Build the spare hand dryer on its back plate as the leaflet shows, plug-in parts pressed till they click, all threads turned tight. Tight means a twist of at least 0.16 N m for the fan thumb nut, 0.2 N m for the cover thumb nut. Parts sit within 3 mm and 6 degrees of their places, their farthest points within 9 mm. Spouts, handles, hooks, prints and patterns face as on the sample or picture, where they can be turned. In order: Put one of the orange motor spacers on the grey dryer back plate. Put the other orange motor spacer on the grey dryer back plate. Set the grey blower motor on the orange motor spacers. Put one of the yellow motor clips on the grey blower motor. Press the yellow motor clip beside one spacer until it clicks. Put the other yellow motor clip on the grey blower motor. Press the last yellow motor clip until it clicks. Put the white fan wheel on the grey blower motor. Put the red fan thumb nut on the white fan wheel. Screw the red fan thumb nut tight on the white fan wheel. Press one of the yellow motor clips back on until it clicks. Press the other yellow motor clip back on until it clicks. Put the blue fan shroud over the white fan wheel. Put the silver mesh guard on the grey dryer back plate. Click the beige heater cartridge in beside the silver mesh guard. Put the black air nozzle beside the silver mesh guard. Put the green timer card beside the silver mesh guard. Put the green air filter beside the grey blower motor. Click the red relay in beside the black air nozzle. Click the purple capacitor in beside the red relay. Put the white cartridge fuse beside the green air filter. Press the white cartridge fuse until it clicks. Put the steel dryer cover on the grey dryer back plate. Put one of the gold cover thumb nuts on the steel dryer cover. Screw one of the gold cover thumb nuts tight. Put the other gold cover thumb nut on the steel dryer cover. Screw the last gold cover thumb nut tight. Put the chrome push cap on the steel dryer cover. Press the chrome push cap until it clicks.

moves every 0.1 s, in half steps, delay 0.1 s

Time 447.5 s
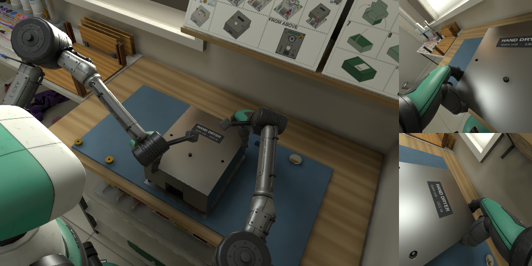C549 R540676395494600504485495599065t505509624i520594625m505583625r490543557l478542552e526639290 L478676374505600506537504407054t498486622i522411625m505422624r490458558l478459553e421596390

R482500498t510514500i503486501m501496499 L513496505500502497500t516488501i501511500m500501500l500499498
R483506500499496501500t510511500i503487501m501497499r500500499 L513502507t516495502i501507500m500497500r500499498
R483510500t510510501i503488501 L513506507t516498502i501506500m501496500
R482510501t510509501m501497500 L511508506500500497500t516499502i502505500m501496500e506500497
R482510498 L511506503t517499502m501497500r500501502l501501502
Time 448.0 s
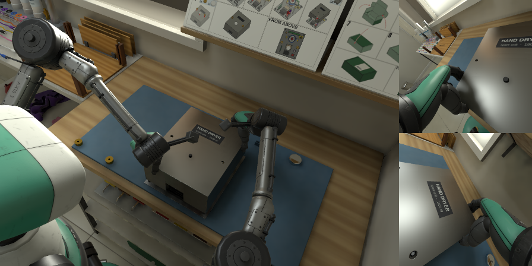C549 R540678395494600503486496599065t505509624i520594625m506583625r490543556l478542551e526640290 L479678374505600506536503407060t498491622i521411625m506419625r490457556l478458551e422597390

R482506498t510512500i503487501m500496499 L510504502t517498502i502503500m500497500r500501503l501501503
R484502498t510519499i503484501m500493499 Lt516498503r500501504l501501503
Rt510520499 Lr500501504l500501503
Rt510517500 Ll500501503
Rt510513500i503487501m501496499 Lt515490502i502507501m500502500r500501502
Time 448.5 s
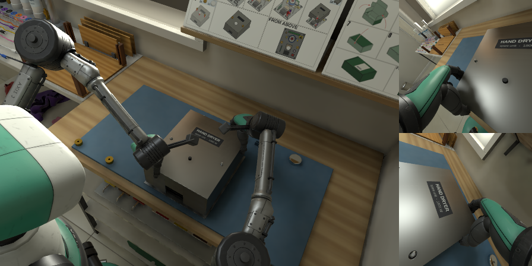C549 R540680395494600503485496599064t505509624i520594625m505582625r490543556l478542551e526641290 L479680374505600505535503407068t500496622i521409625m506415625r490458560l478460554e422597390

R484494498t509508501i503489501m501499500 L508496503t515478500i502513500m500508499l501500501
R484498498t509506501i503490501m501500500 L508500503t515463496i501521499m500515497r500500499l501499499
R484504498t509505501i503491501l501500501 L508504503t516456492i501525498m499517496r500500497l501499498
R484508498t509509501i503489501m500498500r500500501 L511506503t515464496i501521499m500511498
R484508498t509516500i503486501m500495499 L511506503t515474499i501517500m500506499r500500497l500500498
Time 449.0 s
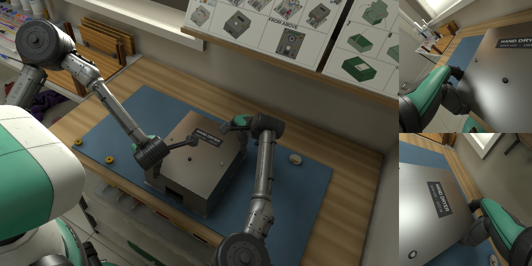C549 R540681395494600503486496599066t506508624i520594625m506583625r490543556l478542551e526641290 L479681374505600505536503407062t500492622i522409625m506421624r490459560l479460555e423597390

R483506500t510523498i503482500m500491498 Lt515484501i501512500m501501500r500499497l500500498
Rt510523498i503481500r500500499 Lt515489502i501510501m500499501
Rt510521499i503482501l500500499 Lt515493502i501508501m500498501r499499498l500499498
Rt510515500i503485501m501495499 Lt515495503i501508501m500498501r499499499
Rt507509501i502490501m501497500 L508504503t512497502i501506500
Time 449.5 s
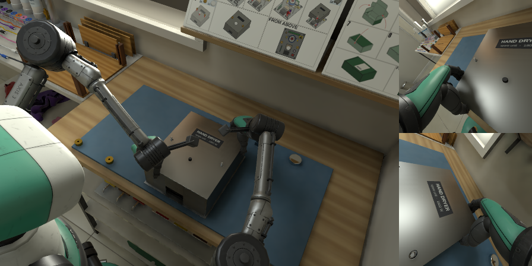C549 R540682395494600503486496599064t505510624i520594625m505583625r490543556l478542551e526642290 L479682374506600505536503407063t499491622i522408625m506419625r490458556l479459552e423598390

R489502500t503503500i501496500m500499500l500500501 L504504502t504498501i501502500m500501500r500500501l500500501
R496502501t500500499i500501500m499500500r500500501 L499504501t500499500i500499500l500501501
R504502502t500499500m500501500 L492502500t500499500m500500499
R510500502t500499500i500502500m500502500 L486500500t500501500i500498500m500498500
R516498502t500498501i500502500m500503500 L482498498t500502500i500497500m500496500
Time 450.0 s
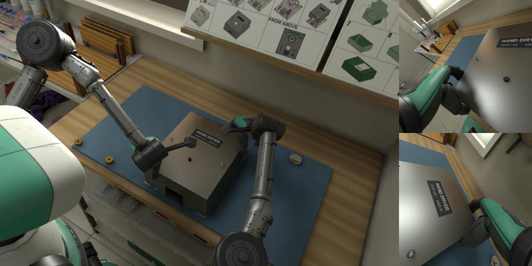C549 R541682395493600503484496599067t505508623i520596624m505584625r490543557l478542552e525643291 L477682374507600506536503407065t499493622i522407625m506418625r490458557l478459552e422598391

R518498502t504493501i501504500m500509500r500498503l500500501 L480498497t506507501i501494500m500489500r500501502l501500502
R517496503t507493501i503501501m501508500r500499503l501498505 L483496497t510507501i501496500r500503503l500500502
R514488503t508495501i503498501r500497504l500499504 L484490498t512505501i501500500r500501506l501501505
R508470500t506498500i502495501r500497504 L490472498t509502501i501503500
R503454500m500501500r500498504l500500502 L496454498t506500501i501504500r500500504l500500503
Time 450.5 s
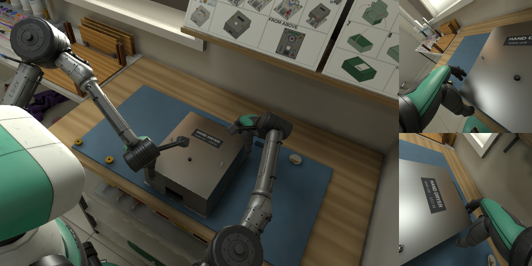C549 R545680396493600503484496599079t513500625i523596625m506593625r490540561l478540556e523641294 L473680374507600506536503407079t511500624i523403625m506407625r490460563l479460557e419596391

R500444500t502500500i501497500r500500502 L499444499m501499501r500500502l500500502
R500442500r500501503l501499503 L500442500r500500502e475480491
R500452500r500500502l500500502e494472506 L500454500t501500500i500501500r500500502e480482491
R500468500r500500502l500500501e496478504 L501468499l501500501
R500484500l500499501 L500484500
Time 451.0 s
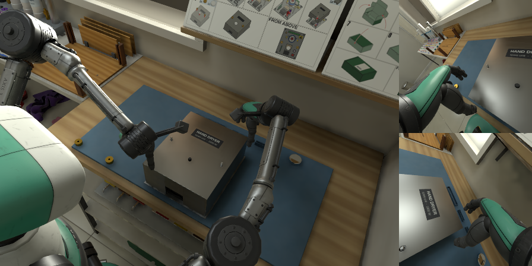C549 R545667396493600503484496599078t515500624i524593625m506593625r490539566l478540559e522635296 L473667373507600506536503407078t514500624i524406625m507406626r490460566l478460559e413592390

Ll500501501
R500498500r500501500
hold
R499498499
hold
hold
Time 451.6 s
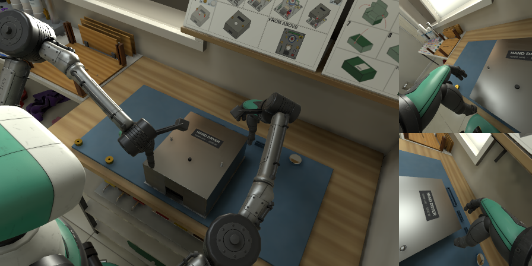C549 R545667396493600503484496599078t515500624i524593625m506593625r490540566l478539560e522635296 L473667374506600506536503407078t514500624i524406625m507406626r490460566l478461560e413592390

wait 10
B500500504
B500500516
B501500534
B502499550
B502499561
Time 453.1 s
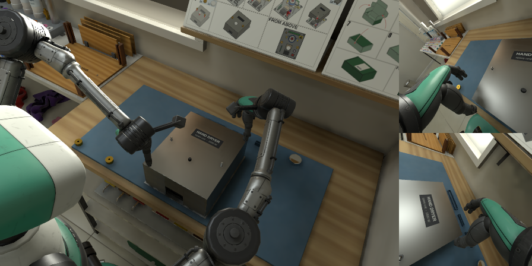C549 R538666404493600503477495597078t515500624i524593625m506593625r490540566l478539560e521635305 L468667377506600506542503409078t514500624i524406625m507406626r490460566l478461560e405592390

B502499567
B502500567
L499498499 B501500562
B501500551
B501499536
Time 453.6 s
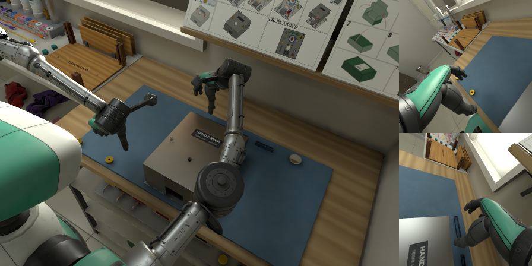C549 R508667430492600501456496590078t515500624i524593625m506593625r490540566l478539560e515635329 L447667388505600507562503421078t514500624i524406625m507406626r490460566l478461560e383592386

B501500517
hold
hold
hold
hold
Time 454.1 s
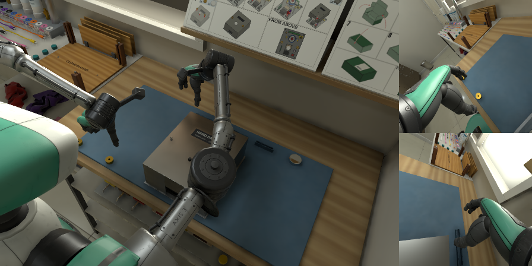C549 R502667434492600501452496587078t515500624i524593625m506593625r490540566l478539560e514635333 L442667390504600508565503424078t514500624i524406625m507406626r490460566l478461560e380592385

Rt500504500i500495500m500495500 L494498511500504500500
R499500499t500509500i500490500m500490500 L488498525500510500500
R489502497t500511500i500488500m500488500 L477498549499520501500
R475506494t500511500i500488500m500488500 L468498568499528501500
R451512486499498499500t500510500i500489500m500489500 L460496585499532501500
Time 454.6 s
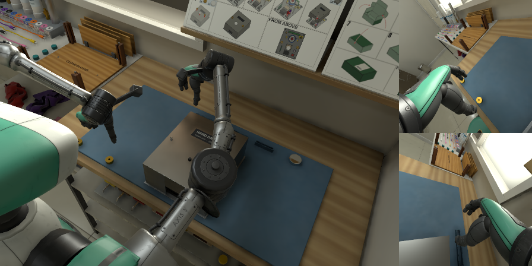C549 R501667434492600501452496587058t515509625i524582625m506583625r490540566l478539560e515635332 L439666397504600506557503418078t514500624i524406625m507406626r490460566l478461560e370595387

R431520480500496497500t500510500i500495500m500495500 L458496592499536501500e403552520
R413524475500494497500t500502500i500496500m500496500 L456496596500538503500e405564519
R406526473t500503500 L456498596500538503500e409574515
R400526473501494499500t501504500i500497500m500497500 L458496598500538503500e416572505
R400528470501494499500t502520496i499490498m500491498r500500498l501501498 L456496599500538503500e425574499
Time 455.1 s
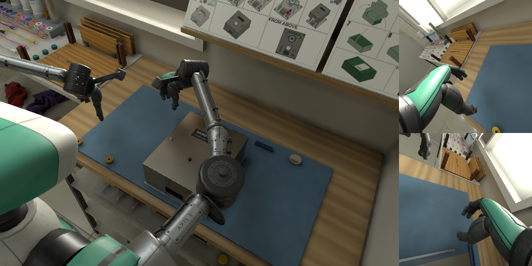C549 R483672429494600500449497586041t515518625i524574625m506574625r490540566l478539560e519636329 L429666418504600504531502405078t514500624i524406625m507406626r490460566l478461560e351607391

R400528470499494499500t500505499i500498500m500498500r499500500l501500500 L456496599500538503500
R402526472499496499500t500497500i500502500m500502500r500500501 L455496598499538501500
R400528473500494497500l500500501e480496516 L456494596499538501500
R402526472e478490515 L458494595500538503500
R400526470500494497500e471494522 L459496591501536501500
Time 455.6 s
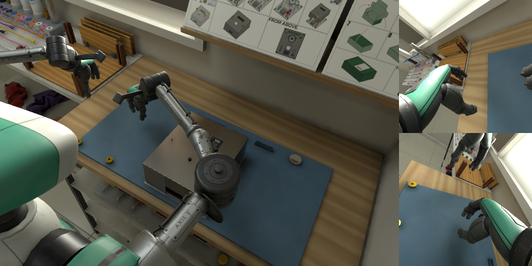C549 R455680421497600500444498583036t515522624i524573625m506573625r490540566l479539560e515636332 L417665446501600500494500400078t514500624i524406625m507406626r490460566l478461560e334623389

R400528470e467496523 L465496583500532500500
R402528472500494500500e463496524 L474498560500524500500
R403524473501494499500e458496526 L485494539500514500500
R402528472500494497500e451498527 L494498517501506499500
R403528471e445504530 L498498504
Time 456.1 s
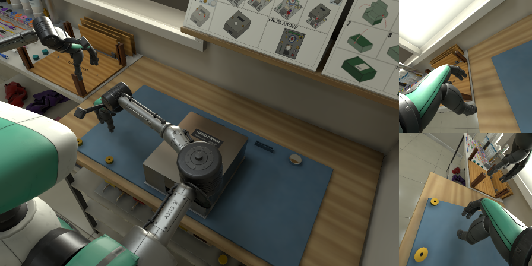C549 R429688414499600500440499580037t515521624i524573625m506573625r490540566l479539560e505635339 L409665462500600499472499404078t514500624i524406625m507406626r490460566l478461560e334625389

R409522474501496499500e450520526
R419524475501496499500e456544523
R441514484500496500500e466540516
R465510489e479526509
R485504495e490512504
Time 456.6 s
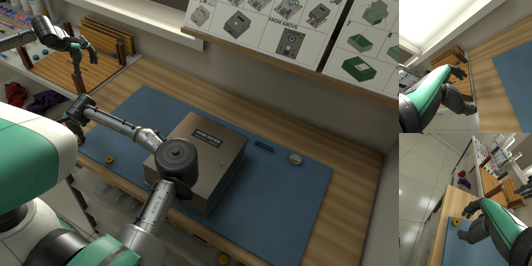C549 R409693409500600500438500578037t515521624i524573625m506573625r490540566l479539560e494642344 L409665463501600500472500404078t514500624i524406625m507406626r490460566l478461560e333625389

Re497506500
hold
hold
hold
hold
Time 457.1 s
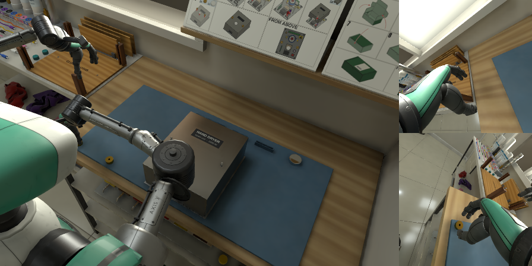C549 R408694408500600500438500578037t515521624i524573625m506573625r490540566l479539560e494643344 L409665463501600500472500404078t515500624i524406625m507406626r490460566l478461560e333625389

hold
R503504497
R506512497
R506518497
R504522499
R501520499
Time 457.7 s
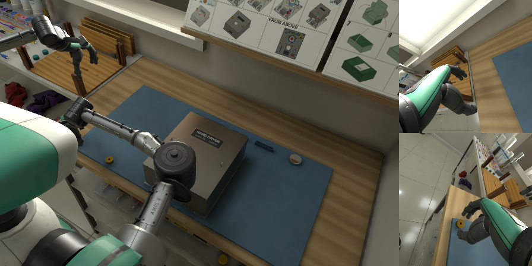C549 R408697408500600500438500578037t515521624i524573625m506573625r490540566l479539560e495645343 L409664463501600500472500404078t515500624i524406625m507406626r490460566l478461560e333625389

R500516500e500518500
R500508500e500516500
hold
hold
Rt500503500i500498500m500498500
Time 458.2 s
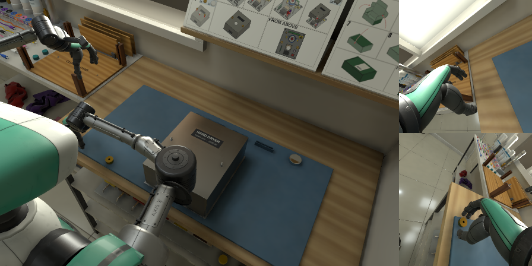C549 R409699408500600500438500578037t515521624i524573625m506573625r490540566l479539560e495647343 L409664463501600500472500404078t515500624i524406625m507406626r490460566l478461560e333625389

Rt500506500i500496500m500496500
Ri500496500
Ri500496500m500496500
Rt500503500i500496500m500496500
Rt500503500i500496500m500496500
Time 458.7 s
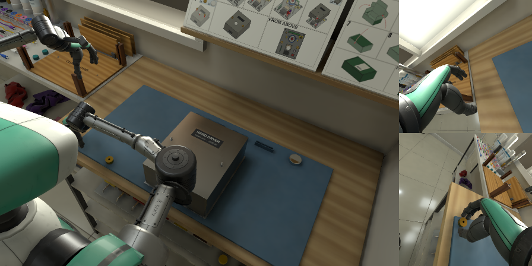C549 R409700408500600500438500578026t515527624i524568625m506568625r490540566l479539560e495647343 L409665463501600500472500404078t515500624i524406625m507406626r490460566l478461560e333625389

Rt500503500i500496500m500496500
Rt499504500i500496500m500496500
Ri500498500m500496500
Rt500499500i500501500m500496500
Rt501503500i500498500m501500500
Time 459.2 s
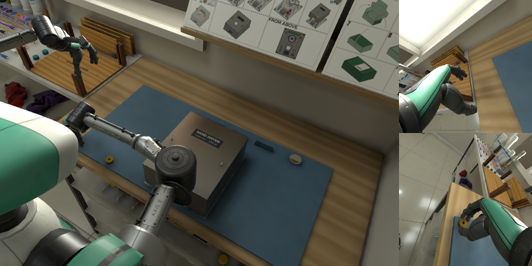C549 R409699408500600500438500578020t515529625i524565626m506563625r490540566l479539560e495647343 L409665463501600500472500404078t515500624i524406625m507406626r490460566l478461560e333625389

Rt501508498i499495499m500498499r500500498l500500499
Rt501512497i499494499m500497499r500500497l500500497
Rt500509498i499496499l501500497
Rt501509497i499495498m500496498r500500497
Ri499494498r500500497l501501498
Rt501510497l500500498
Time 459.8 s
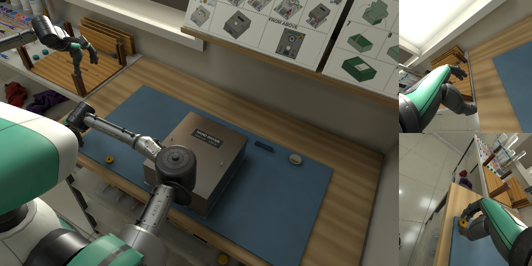C549 R409699408500600500438500578018t515530624i524564625m506563625r491540563l479539557e495647343 L409665463501600500472500404078t515500624i524406625m507406626r490460566l478461560e333625389

Rr499500497l500500498
Rl500500498
Rt501511497r500500497l500501498
R500486500r500501497l500501498
R504472499l500501498
R527460494501504499500m500496498l500501498
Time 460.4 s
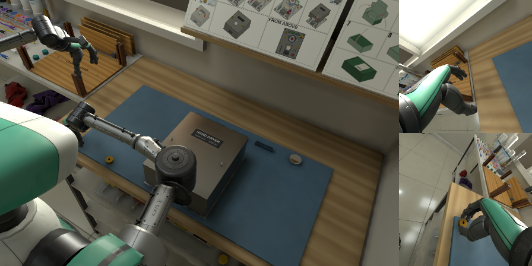C549 R409698408500600500438500578018t515530624i523564625m506563625r490541558l479541553e495646343 L409665463501600500472500404078t515500624i524406625m507406626r490460566l478461560e333625389

R555454489500508500500t501512497i499494498r500501499
R584454484500510500500m500495498l500501499
R599458483500512500500t501513496i499493498r500501499e577478460
R604462482500512500500r499501499e576478452
R604462482499512499500e572482448
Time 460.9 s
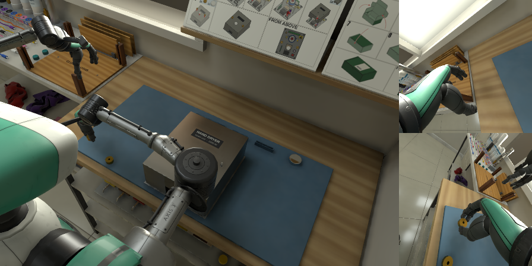C549 R427687405500600501444499583018t515531624i523564625m506563624r490542556l478542551e512641334 L409665463501600500472500404078t515500624i524406625m507406626r490460566l478461560e333625389

R604462482497512500500e567484445
R605464480497514500500
R605462480499514499500
R605462480499512499500
R604462482500512500500
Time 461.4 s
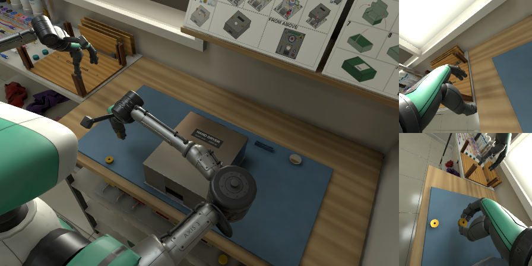C549 R454677400500600501454500589018t515531624i524564625m506563624r489542556l478542551e528638319 L409665463501600500472500404078t515500624i524406625m507406626r490460566l478461560e333625389

R604462482500512500500e541488436
R604462482499512499500e536488439
R602462483499514499500e531488440
R594468483499512499500e525494445
R580474485500510500500e518496455
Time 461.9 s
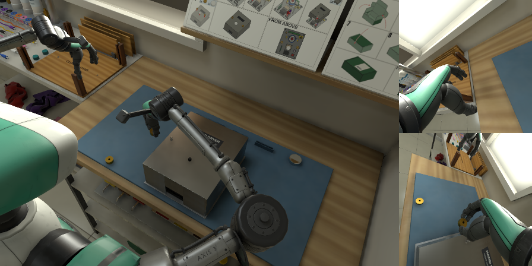C549 R479669395500600500464500593018t515531624i524564625m506563624r489542556l478542551e536636305 L409665463501600500472500404078t514500624i524406625m507406626r490460566l478461560e333625389

R550496491
R520516495
R503516500
hold
hold
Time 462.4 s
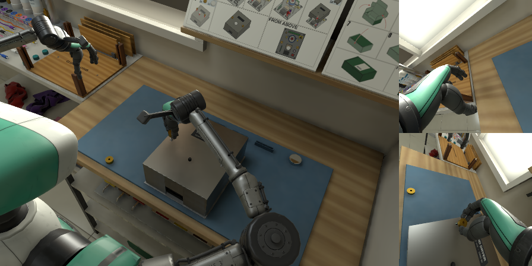C549 R490668393500600500468500595018t515531624i524564625m506563624r489542556l478542551e539637298 L409665463501600500472500404078t514500624i524406625m507406626r490460566l478461560e333625389

hold
hold
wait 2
R497502497
R496504496t502512497m499494498r500501500
R494504497
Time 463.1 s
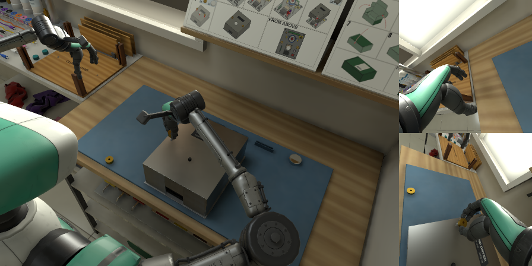C549 R489668393500600500468500595018t515531624i524564625m506563624r489543556l478542551e539637298 L409665463501600500472500404078t515500624i524406625m507406626r490460566l478461560e333625389

R496504498
R497504500
R500504500
R501504501
R501506501
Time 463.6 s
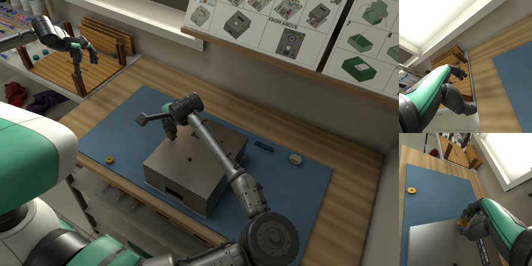C549 R489670393500600500468500595017t515531624i524564625m506562624r490543556l478542551e539638299 L409665463501600500472500404078t515500624i524406625m507406626r490460566l478461560e333625389

hold
R499504499
hold
hold
R500500500
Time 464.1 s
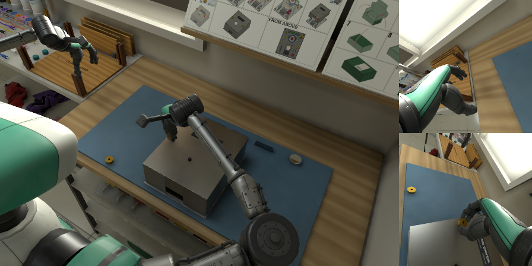C549 R489671393500600500468500595017t515531624i524564625m506562624r490543556l478542551e539638299 L409665463501600500472500404078t515500624i524406625m507406626r490460566l478461560e333625389

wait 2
R500502500
R499506499
R499508499
R500506500
hold
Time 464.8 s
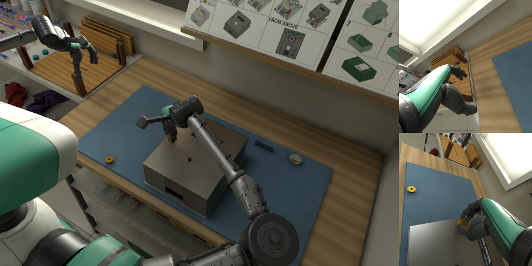C549 R489672393500600500468500595017t515531624i524564625m505563624r490543556l478542551e539639298 L409665463501600500472500404078t515500624i524406625m507406626r490460566l478461560e333625389

hold
Rt500509498i500494499m500497499
Rt500503499i500498499m500499499
Rt500499500i500501500m500501500
Rt500499500i499502500m500501500
Rt500498500i500502500m500502500
Rt500498500i500503500m500503500
R500502503499502501500t500494500i500505500m500506500r500499501l500499501
R498506507t500489500i500510500m500511500r500500503
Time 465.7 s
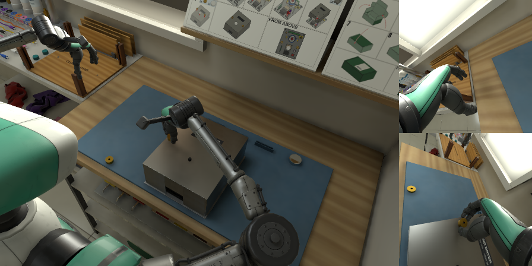C549 R489673393500600500468500595026t515527624i524568625m505567625r490543556l478542551e539639299 L409664463501600500472500404078t515500624i524406625m507406626r490460566l478461560e333625389

R498504507500500500500i500508500m501509501r500498506l501498505
Rr500499504l501499503
Rr500498506l501499506
Rm500501500r500499505
Rr500499503l500499504
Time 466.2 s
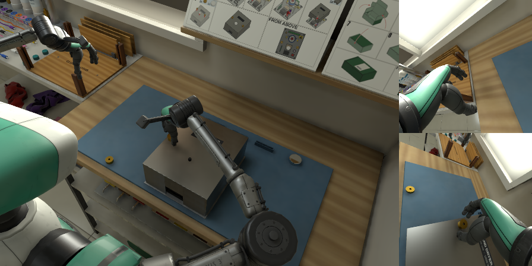C549 R489673394500600500468500595043t515517624i524576625m506576625r490541563l478540556e539639300 L409664463501600500472500404078t515500624i524406625m507406626r490460566l478461560e333625389

Rr500500502l500500502
hold
hold
R480500508l501500500
R464500520
R464500532
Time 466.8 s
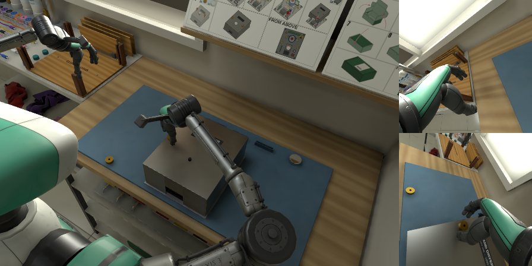C549 R485673396500600500468500595044t515517624i524576625m506576625r490540566l479539559e538639303 L410664462501600500472500404078t515500624i524406625m507406626r490460566l478461560e333625389

R481500538
R502500540t500504500e485492528
R522500535t498507500
R538500519t495507500
R548502501t490505499
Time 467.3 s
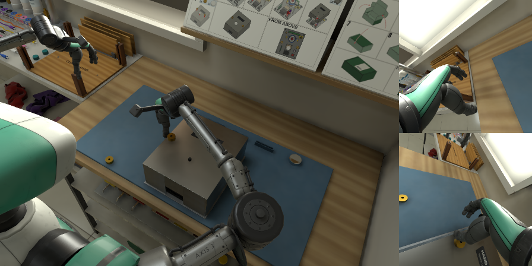C549 R485673404500600500469500595039t523522624i524576625m506576625r490540566l479539559e535638309 L409664463501600500472500404078t514500624i524406625m507406626r490460566l478461560e333625389

R542502480t489499500
R528504463t490493500
R501502458t495490501
R480500464t499492500
R464498482t503497500
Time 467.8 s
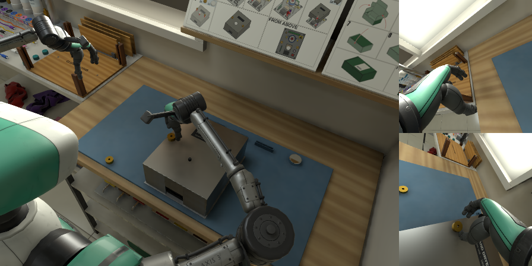C549 R489673396500600500468500595043t510518624i524576625m506576625r490540566l479539559e538639301 L410664462501600500472500404078t515500624i524406625m507406626r490460566l478461560e333625389

R460500502t505499500
R468500522
R481500535t504504500
R502498540t502507500
R522500535t500508500
